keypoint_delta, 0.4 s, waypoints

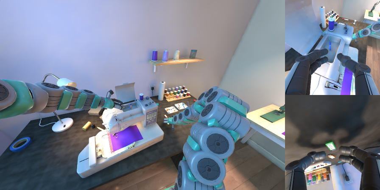R 257 742 672, -16 77 62, -98 -19 -2, 29, tips 0 -23 130, 12 22 131, -12 22 131. L -146 414 524, 59 59 55, 68 0 -73, 22, tips 0 20 145, 12 -19 146, -12 -19 146. Camera 763, 0 53 85, 100 0 0

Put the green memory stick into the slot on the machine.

R500517500497499500505501501t500500500i500500500m500500500 L500500500503500497497500503i500500500m500500500
